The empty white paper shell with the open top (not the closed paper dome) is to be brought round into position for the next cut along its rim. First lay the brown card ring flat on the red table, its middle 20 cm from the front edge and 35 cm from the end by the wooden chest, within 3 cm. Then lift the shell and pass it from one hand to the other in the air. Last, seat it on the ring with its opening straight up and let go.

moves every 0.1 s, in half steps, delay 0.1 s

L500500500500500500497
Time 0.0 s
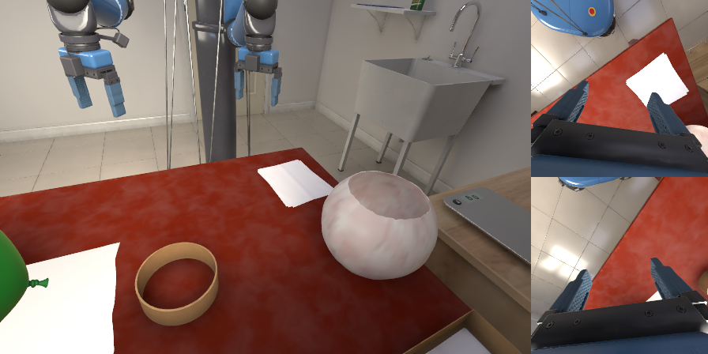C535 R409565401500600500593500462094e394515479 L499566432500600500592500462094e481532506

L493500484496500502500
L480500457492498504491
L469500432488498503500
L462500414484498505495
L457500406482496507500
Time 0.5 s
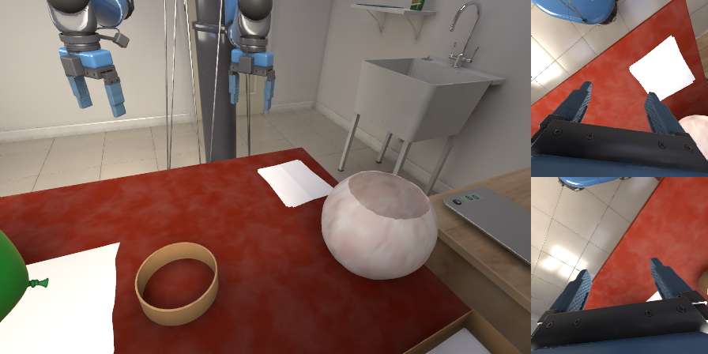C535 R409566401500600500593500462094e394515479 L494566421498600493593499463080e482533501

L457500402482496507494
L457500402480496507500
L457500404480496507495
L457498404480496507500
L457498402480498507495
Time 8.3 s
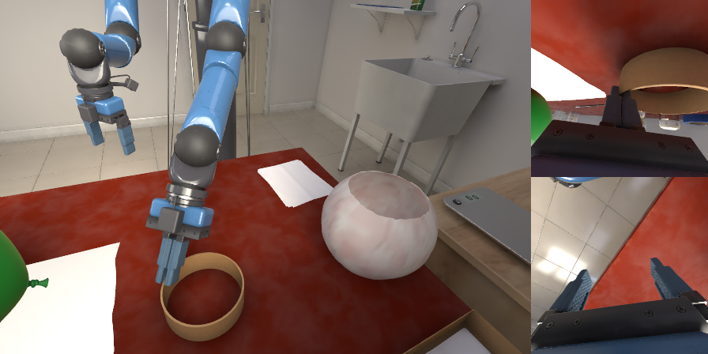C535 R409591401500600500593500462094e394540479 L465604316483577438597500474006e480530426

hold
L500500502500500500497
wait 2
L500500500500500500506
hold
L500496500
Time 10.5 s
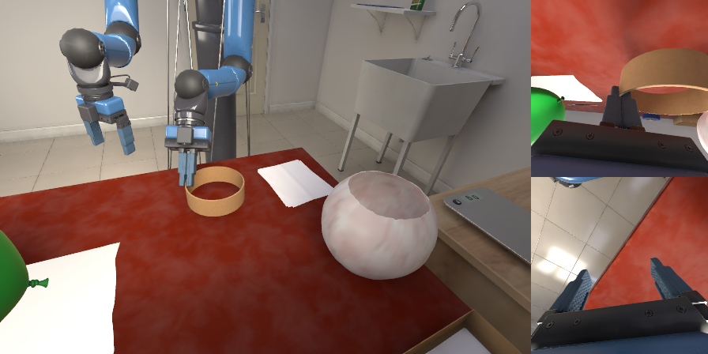C535 R409590401500600500593500462094e394540479 L462595370501576435600500502005e482558486

L500538504
L500522500
hold
hold
L500500502502500500529
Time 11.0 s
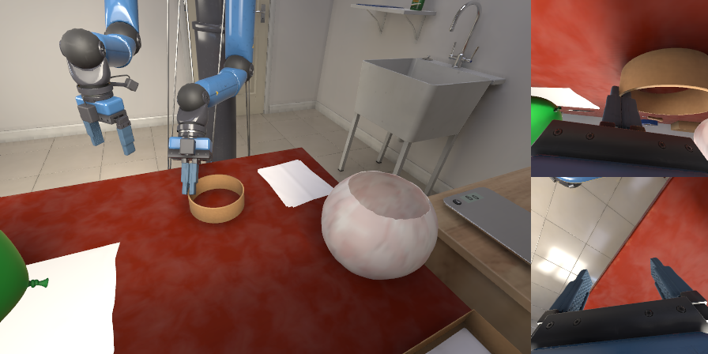C535 R409591401500600500593500462094e394540479 L462604374502576435600500503005e483558488

hold
L500500500500500500500
hold
hold
hold
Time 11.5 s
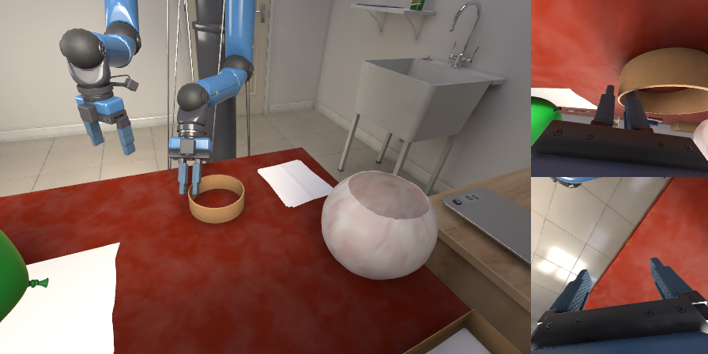C535 R409591401500600500593500462094e394540479 L462604374502577436600500503027e483558488

R502496498498498500500 L500490500
R504490496494490504500 L500464500
R508484494490482506495 L502440498
R510478492488476507500 L510426496500502498500
R512474491486472507493 L526424491498506494500
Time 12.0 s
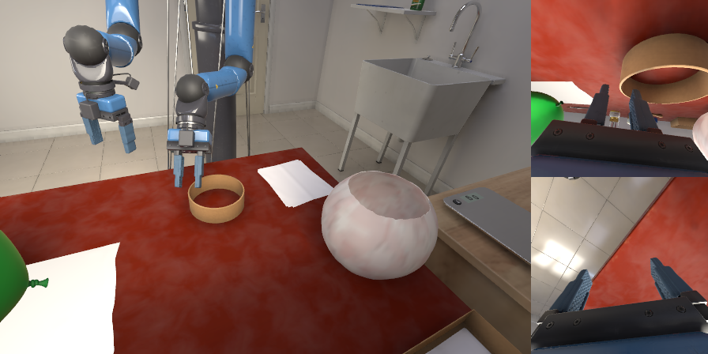C535 R410589400498600496595501469094e395540481 L462597374502577436600500503034e483558488

R515474489484470507500 L553436481499510488500
R515474489484470507497 L576450470497514484500
R515474487484470509500 L586460466497518482500
R515474487486472509497 L590464464497518480500
R515474489486472507500 L592464464497518478500
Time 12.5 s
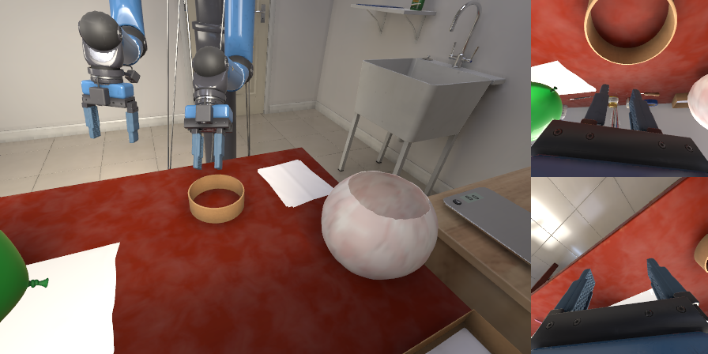C535 R414581397494598479600505497084e397543484 L478580368503575434599489492034e483558483

R515474489484470507497 L590464466495518480500
R515474489484472507500 L590464466495518480500
R515472489484472507497 L590464464497518480500
R517472489484470509500 L590464464497518480500
R517474489484470509500 L590464466497520480500
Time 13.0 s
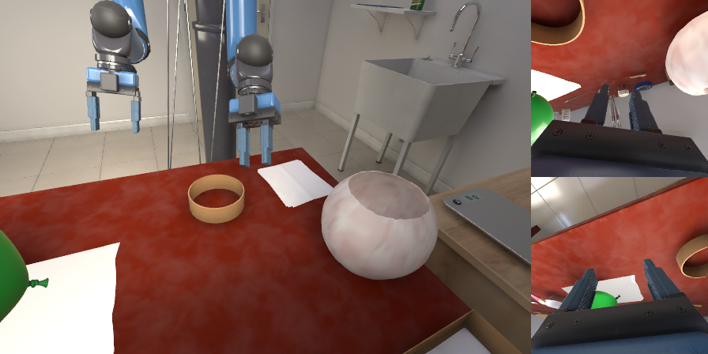C535 R418574394495593463596514523075e398545488 L503570358505572431592470475034e487556472

R517474489486472507500 L590464466497520480500
R516472491486472507495 L590466466495518480500
R517472489484470507500 L588468466495516480500
R517472489484472507497 L586472466497516480500
R516472491484472507500 L584478468497516482500
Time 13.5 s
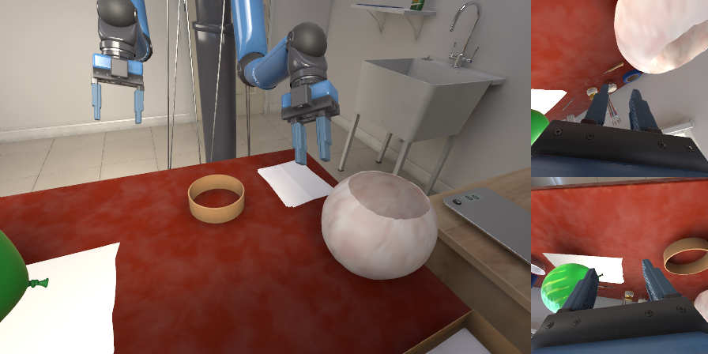C535 R423566391501586449585527546070e399546491 L528561348506568427579452461034e497551460

R518472491484470507497 L582488470497514484500
R518474491484470509500 L577498472499512486500
R516472491484472509500 L573502472499512488500
R516472491486472507500 L569506473497512488500
R514474491486474505496 L565508475497510488500
